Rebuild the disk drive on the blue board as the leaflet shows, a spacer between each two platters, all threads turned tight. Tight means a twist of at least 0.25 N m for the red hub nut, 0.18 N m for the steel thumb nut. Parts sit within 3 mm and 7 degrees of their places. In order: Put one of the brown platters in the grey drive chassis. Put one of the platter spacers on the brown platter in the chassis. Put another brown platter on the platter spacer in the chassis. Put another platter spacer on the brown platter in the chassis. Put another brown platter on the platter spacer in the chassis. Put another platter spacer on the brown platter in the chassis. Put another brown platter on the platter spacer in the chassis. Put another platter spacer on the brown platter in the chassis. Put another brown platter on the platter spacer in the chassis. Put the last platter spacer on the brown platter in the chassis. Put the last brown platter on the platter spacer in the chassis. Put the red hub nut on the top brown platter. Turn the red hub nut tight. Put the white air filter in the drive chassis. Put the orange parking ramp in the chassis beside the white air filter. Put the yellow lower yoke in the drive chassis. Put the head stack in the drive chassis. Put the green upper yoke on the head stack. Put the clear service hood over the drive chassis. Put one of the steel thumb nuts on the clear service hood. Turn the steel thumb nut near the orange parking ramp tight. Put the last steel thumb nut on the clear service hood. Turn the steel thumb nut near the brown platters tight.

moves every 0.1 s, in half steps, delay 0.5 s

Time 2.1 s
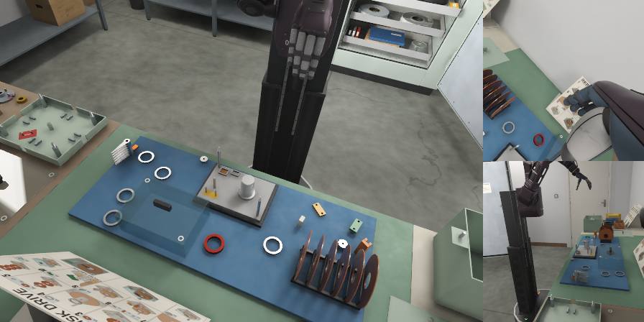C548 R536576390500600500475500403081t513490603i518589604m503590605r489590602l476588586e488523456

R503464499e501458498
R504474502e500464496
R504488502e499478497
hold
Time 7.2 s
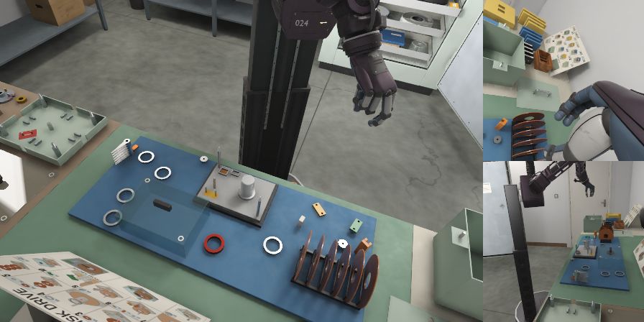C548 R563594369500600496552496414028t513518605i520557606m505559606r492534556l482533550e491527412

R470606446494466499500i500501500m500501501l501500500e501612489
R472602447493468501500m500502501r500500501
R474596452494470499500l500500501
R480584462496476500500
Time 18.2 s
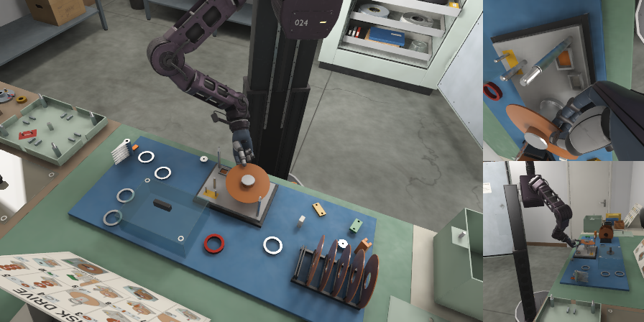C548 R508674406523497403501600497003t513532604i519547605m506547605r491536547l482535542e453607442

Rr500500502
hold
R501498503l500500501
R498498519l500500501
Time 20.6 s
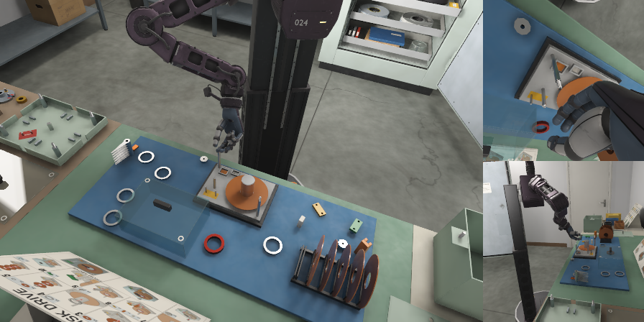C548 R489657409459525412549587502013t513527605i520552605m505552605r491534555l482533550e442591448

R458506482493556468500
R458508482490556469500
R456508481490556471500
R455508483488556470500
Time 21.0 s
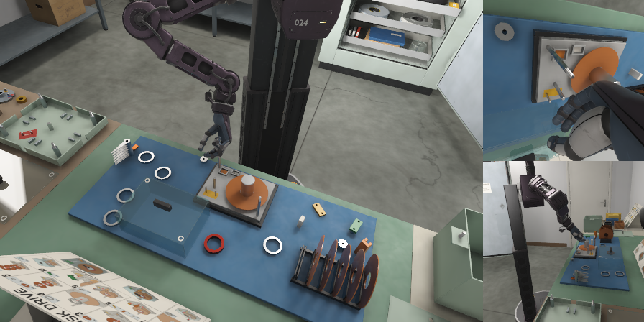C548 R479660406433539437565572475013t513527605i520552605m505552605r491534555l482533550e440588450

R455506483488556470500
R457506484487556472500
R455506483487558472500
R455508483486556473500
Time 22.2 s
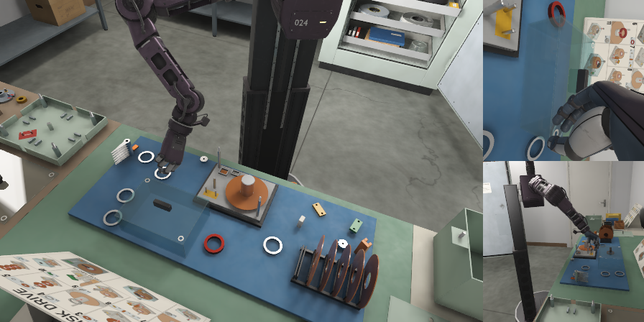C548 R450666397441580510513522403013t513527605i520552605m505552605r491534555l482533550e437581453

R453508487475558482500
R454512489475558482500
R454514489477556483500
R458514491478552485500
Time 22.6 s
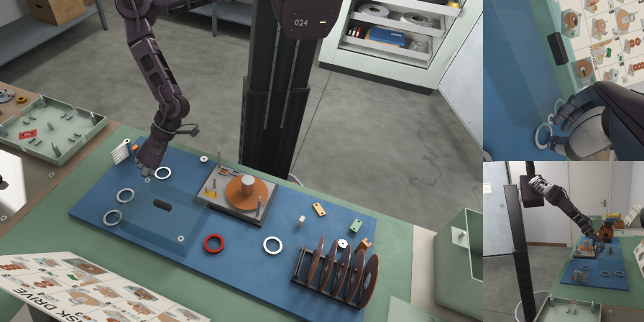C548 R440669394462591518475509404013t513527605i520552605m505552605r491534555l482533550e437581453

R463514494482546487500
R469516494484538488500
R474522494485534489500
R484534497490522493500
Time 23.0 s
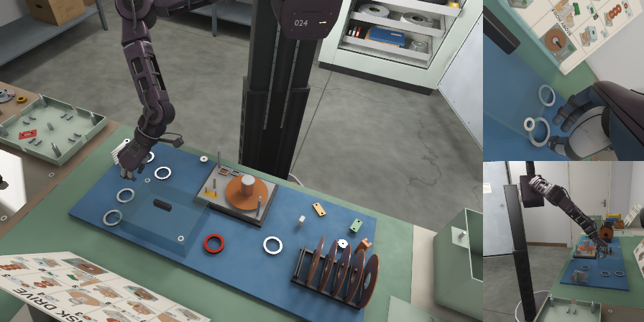C548 R431671392483597514439500421013t513527605i520552605m505552605r491534555l482533550e438582452

R494542499495512497500
R500528500
hold
hold
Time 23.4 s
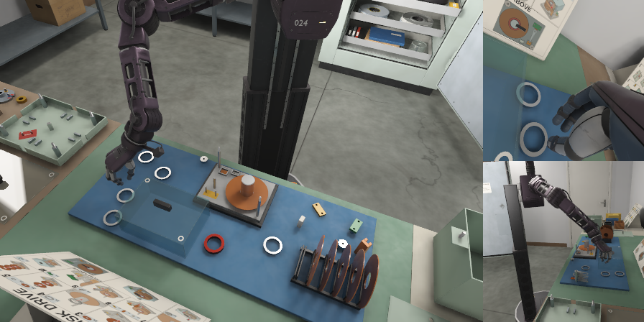C548 R423675389497600504416499446013t513527605i520552605m505552605r491534555l482533550e439585451

R502498501
hold
Rt500496501i500505502m500502501r500500501
Rt499485502i500518502m500512502r500498510l501498505
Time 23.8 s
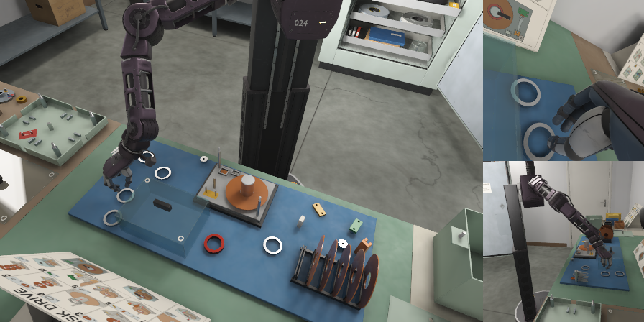C548 R420682389500600500410500456013t513527605i520552605m505552605r491534555l482533550e441590449

Rt500472501i499529501m499523503r499507532l501500522
Rt500468498i498530497m499527501r497535545l498520539
Rt500476496i498520496m498525498r498555535l494551532
Rt500487497m499517497r499543516l491552515
Rr500527501l496533499
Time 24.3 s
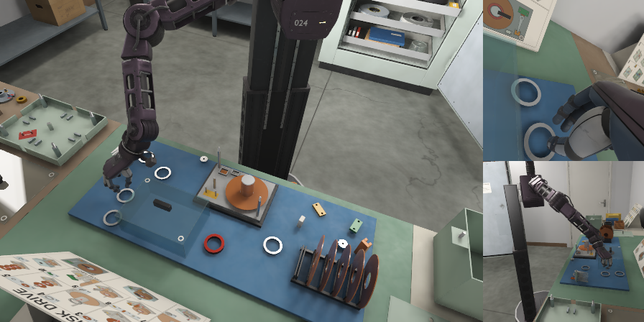C548 R420682389500600500410500456017t513525605i520555607m505553606r491534556l482533550e441591448

Rr500511498l500514494
hold
R502502501t500505501i500497500m500494500r500496499l501496502
R501516503t500512501i500492500m500488500r500488500
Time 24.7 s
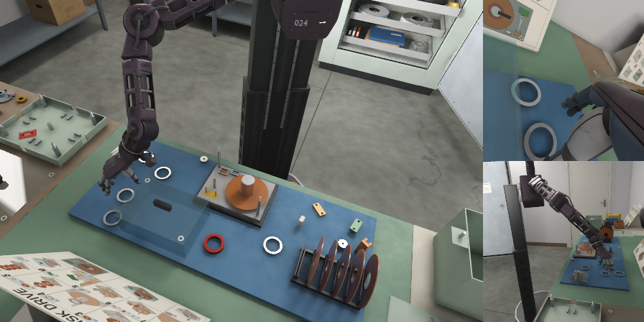C548 R420682389500600500410500456079t513492604i518584606m504583607r489573604l478564592e441591448

R501532503t500509501l500495502
R501538503t500506500m500495500r500495500
R501536503t500503500m500498500r500498500
R502532501t500506500i500501500m500498500
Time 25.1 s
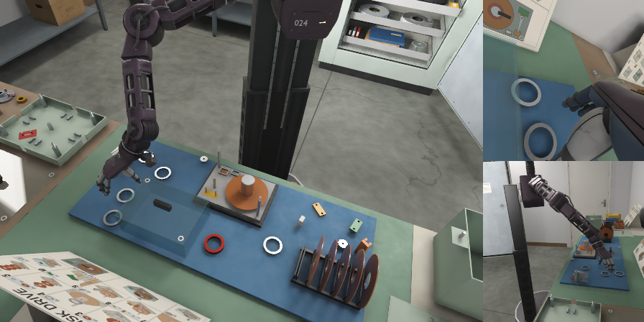C548 R420682389500600500410500456081t513489603i518585606m503589605r489589602l477585587e441591448

R502526501t500501500m500499500
R504514502
R504504502i500499500
hold
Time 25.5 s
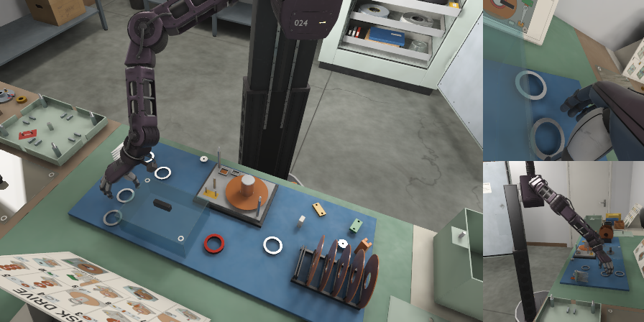C548 R420688389500600500410500456065t513500604i518577606m504578605r489578602l477579590e443595447

hold
Rt500506500i500497499m500495500r500495500l500490502
hold
Ri500496500r500495500l500491501
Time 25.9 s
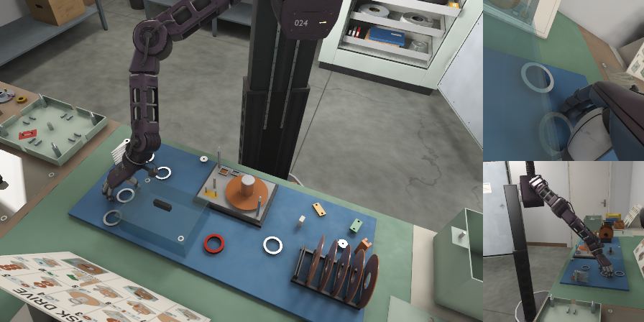C548 R420693389500600500410500456063t513502604i518578606m503577605r489577602l477579590e446599446

Rt500505500i500494500m500495500r500495500l500494500
Rt500505500i500494500m500495500r500495500l500495500
Ri500495500m500495500r500495500l500495500
Rt500500501i500499500m500495500r500495500l500495500
Rt500499500m500495500r500495500l500495500
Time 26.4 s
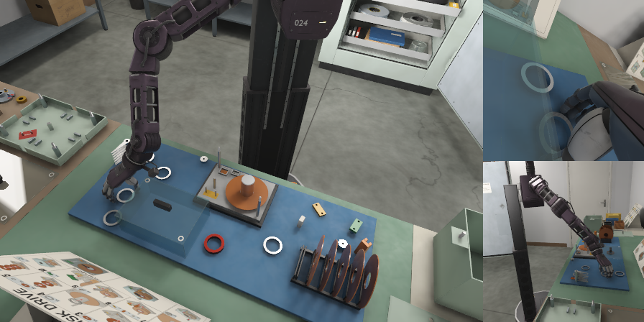C548 R420693389500600499410500456057t513505604i518574605m504576605r489574602l477571592e446599446

Rm500495500r500495500l500495500
Rm500495500r500495500l500495500
Rt500503500i500498500m500499500r501500500l500506500
Rt500508500i500496500m500498500r500502500l500507500
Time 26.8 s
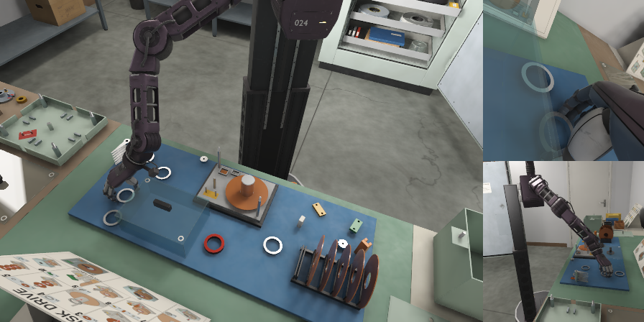C548 R420693389500600500410500456050t513508604i518569605m504572605r489567602l477564592e446599446

Rt501513499i500494500m500497500
Ri500494500
Rt501512498i500492499m500494499r500498500l500499500
Rt500512499i500490499m500493499l500498500
hold
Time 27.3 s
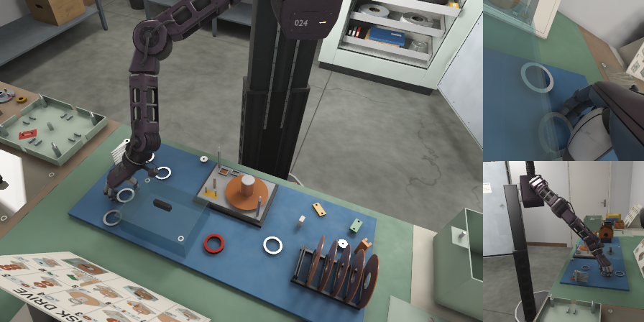C548 R420693389500600500410500456049t513507604i518569605m504568605r489561602l477559592e446599446

Ri499491499
hold
R502496501
R502488501
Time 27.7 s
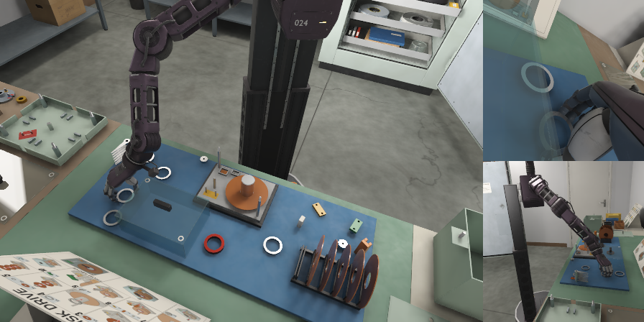C548 R420693389500600500410500456046t513510604i518569605m503569605r489564602l477565592e446599446

R502468501
R502442501
R509416500500496500500
R521398501500490500500
R547404503500478500500
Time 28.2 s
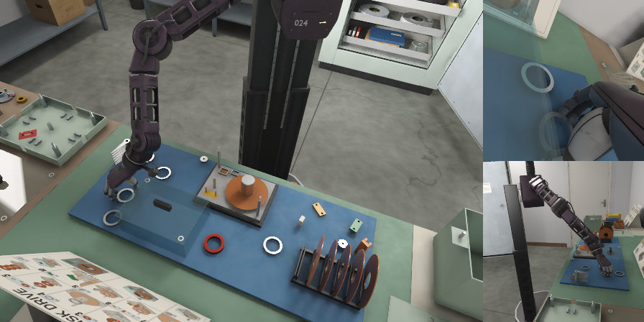C548 R420692389500600500410500456046t513509605i517568605m503567605r490562602l477563592e446599446

R581428503502464501500
R607454502503450499500
R623476503501442498500
R632488503501438498500
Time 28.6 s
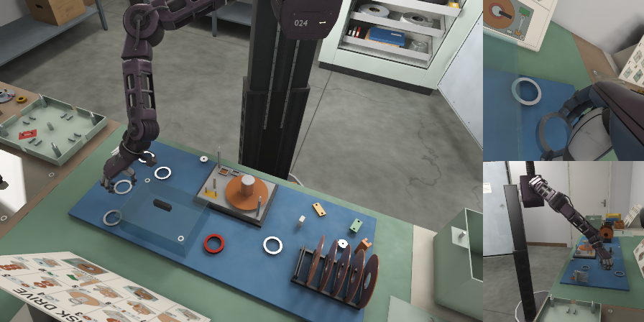C548 R421679389500600499411500454046t512509605i517568605m503567605r490562602l477563592e441591449

R633494504500438500500
R633494504500438500500
R632496503501438498500e509516482
R632494503501440498500
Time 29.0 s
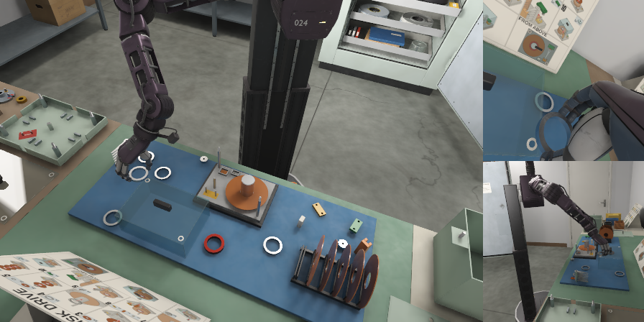C548 R438666390499600500427500432046t512509605i517568605m503567605r490562602l477563592e436579454

R632494503501440498500
R631494505501438498500
R629494504500440500500
R618498503500444500500
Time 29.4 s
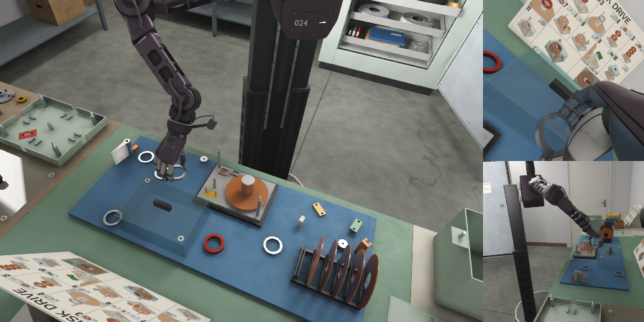C548 R464664391499600500463499407046t512509605i517568605m503567605r490562602l477563592e437580454

R603502502500452500500
R577512501501464498500
R546526502501480498500e519520478
R521528501500490500500
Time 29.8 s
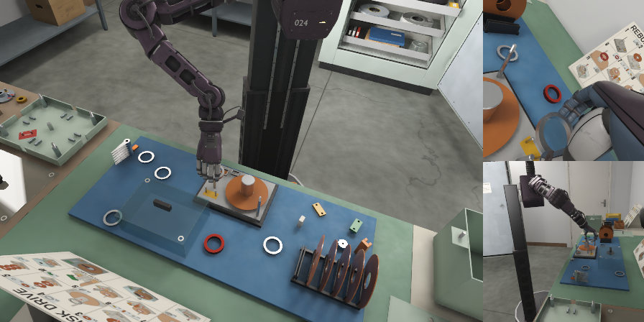C548 R488663391500600500501500400046t512509605i517568605m503567605r490562602l477563592e440586449

hold
hold
hold
hold
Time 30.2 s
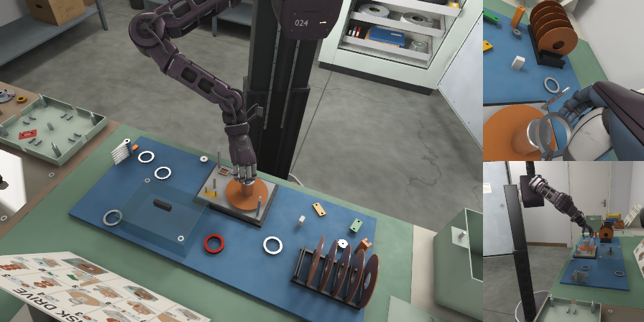C548 R510665392499600500536500407046t512509605i517568605m503567605r490562602l477563592e446593442

R504510502498500499500
R504520500
R503530499498500499500
R502538501
R502546501
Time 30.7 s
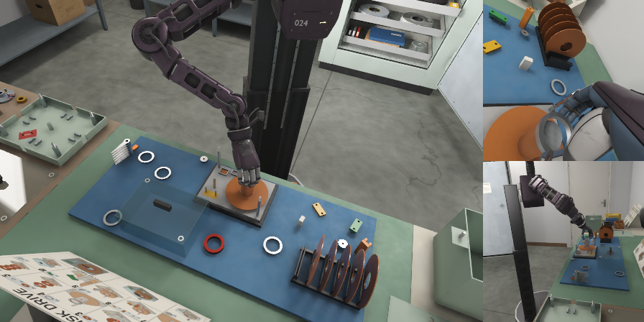C548 R512668392499600500539500408046t512509605i517568605m503567605r490562602l477563592e447595440

R502550501
R502548501
R504542502
R502524501
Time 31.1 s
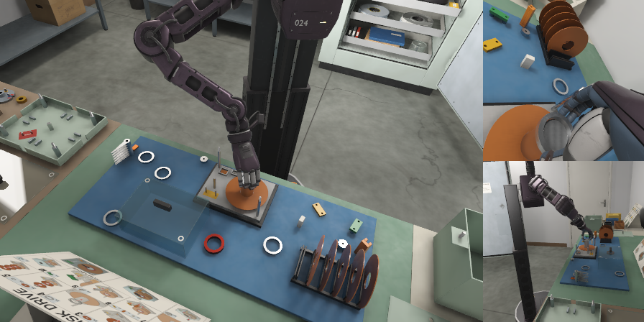C548 R512671392500600499539499408046t512509605i517568605m503567605r490562602l477563592e448597440

R502510501
hold
hold
Rt501507500i500496500m500498500
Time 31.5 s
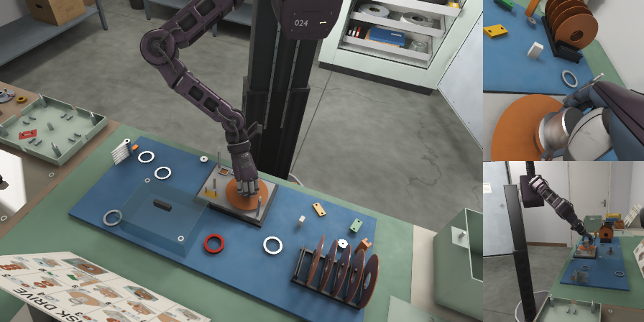C548 R512681392500600499539499408046t512509605i517568605m503567605r490562602l477563592e451603440

Rt501500500i500499500m500499500
Rt500498500i500502500m500502500r500502500l500502500
Rt500496500i500504500m500504500r500505500l500505500
Rt500493500i500508500m500509500r500513500l500511500
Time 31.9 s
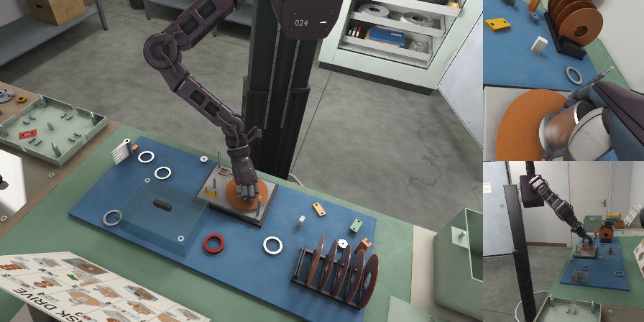C548 R512685392500600499539499408046t512509605i517568605m503567605r490562602l477563592e452605441

Rt501492500m500509500r500513500l500513499
Ri500504500m500508500
Rm500506500
R502488501
R502468501t500502500i500498500m500499500
R501446498t500508500i500496500m500495500
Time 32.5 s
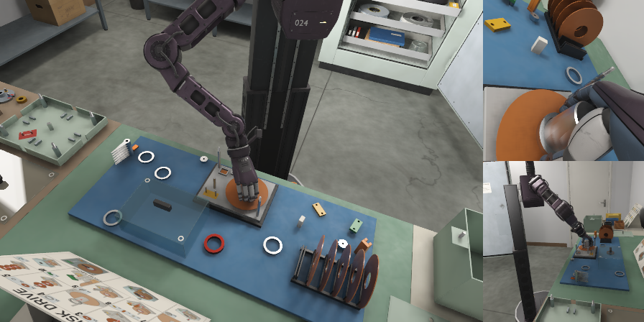C548 R512685392500600499539499408053t512506605i517572605m503571605r489567602l476569592e452605440

R502432501t500513500i500494500m500494500
R502434501t500501500i500502500m500499500e482460496
R502448501t500496500e487466496
R502468501
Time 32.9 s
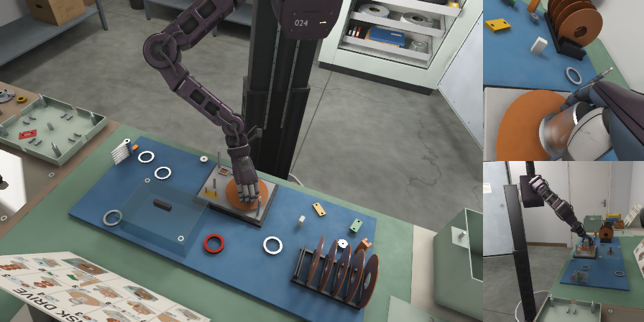C548 R512683392500600499539499408066t513499605i517576605m503580605r489576602l476578591e452605441

R502486501i500501500
hold
hold
hold
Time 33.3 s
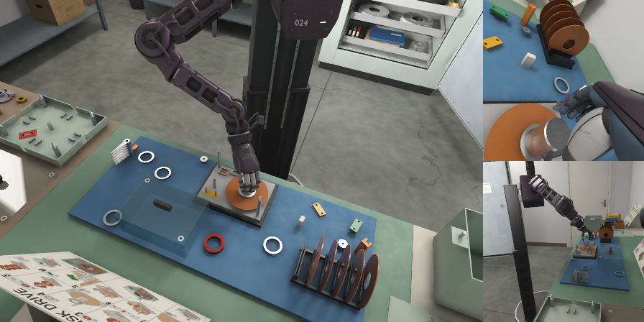C548 R512670392500600499539499408055t513507605i517574605m503575605r489576602l476578591e448598440

Ri500501500
Rt500497500i501504500m501502500r500494499l500499501
Rt500492500i501506501m501507501r500476492l502483502
Rt500491499i502510499m502511500r501460473l505463493
Rt500491499i502506500m502511500r502465460l506456471
Rt500494498i501505499r502482464l503473459
Rt500496499r500497479l501491470
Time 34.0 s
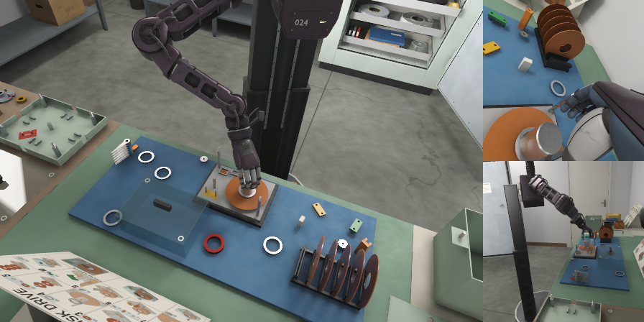C548 R512668392500600499539499408061t513503605i517576605m503576605r489576602l476578591e447595440

Ri500502500m500501500r500500492l499502486
Rr500500497l500501496
R509490495497496501500t500513502i500488501m500488500l501501497
R519470483496492503500t500513501l501500498
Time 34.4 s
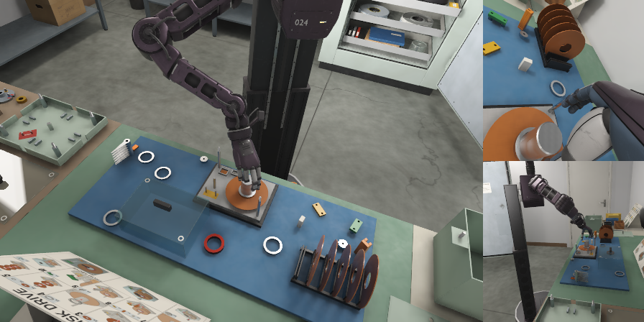C548 R512668392500600499539499408077t513495604i519584605m505585606r490543586l480550589e447595440

R540460462493482506500t500513501i500490500m500489500
R565466438488470507500t500509499i500492499m500488499
R581474419484460510500t500511500i500490500m500488500
R586478412484458510500t500513500i500490500m500488500
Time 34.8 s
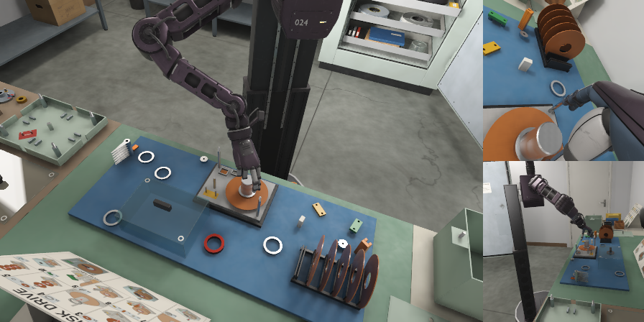C548 R512668392500600499539499408081t513490603i520588605m506589605r491534556l482532553e447595440

R590478410484456510500t500512500i500488500m500488500e570492423
R589480412481456511500t500510500i500488500m500488500e576482423
R586480412481456511500t500510500i500488500m500489500
R588480413481456511500t500502499i500498499m500498499
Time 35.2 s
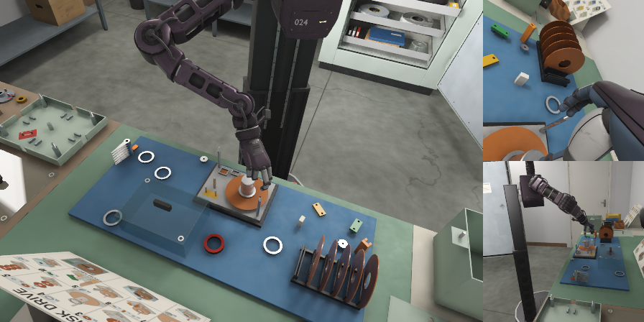C548 R517662386498600495547497412060t513504605i520575606m506577605r491534556l482533550e451595434

R580486421484460510500t501511497i500494498m499494498r500500498l500501498
R566492432488468507500t500501499i500497499m500498499r500501500l500501500
R545504446489476504500t501509498i499493499m500494499r500500499l500500499
R522520464492486503500t501514495i499491498m500492497r500500498l500500498
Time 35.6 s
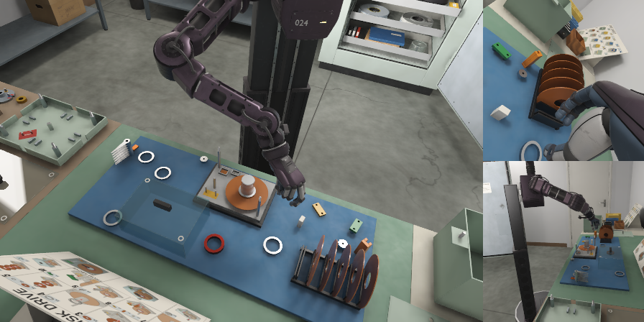C548 R535658367494598483572492431032t513517605i520562606m506561605r491534556l482533550e466594418

R507524481t499499501i500501501m500501501r500500501l500499501
R501516494t500500501i500501501m500500501r500500501l500500501
R502504501t499491504i501505502m500505503
hold
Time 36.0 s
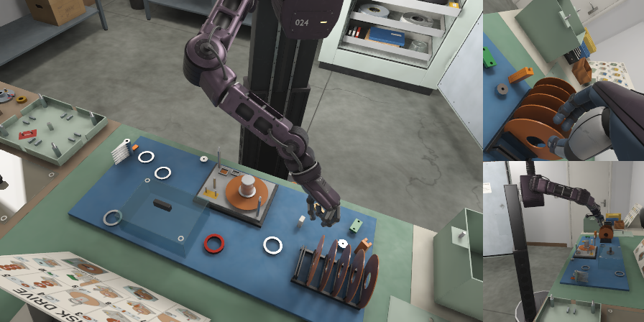C548 R553655348494595469591492458012t513527603i520552604m505552604r491534554l482533549e484588406

hold
Ri500501500
hold
R500498504
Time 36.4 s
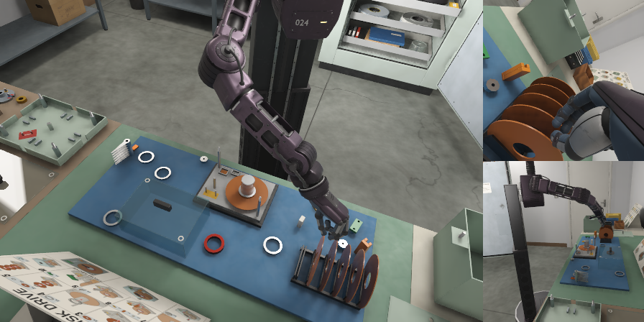C548 R556658342495594465593492465006t513531603i519549605m505550604r492534555l482533550e492588403

hold
hold
R503500504
hold
R501502503
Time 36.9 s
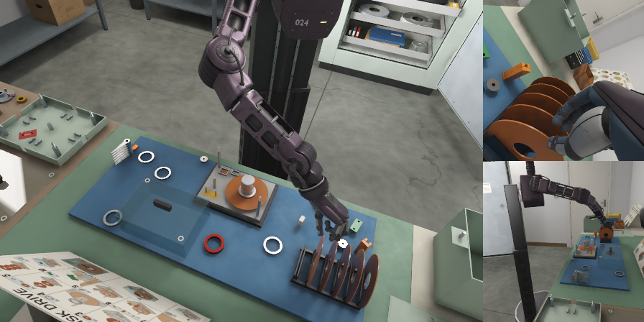C548 R556658342495594465593492464013t513527605i520552605m505552605r492534555l482533550e492588403

R499514497
R497528492
R498534490
R497530492e521508497
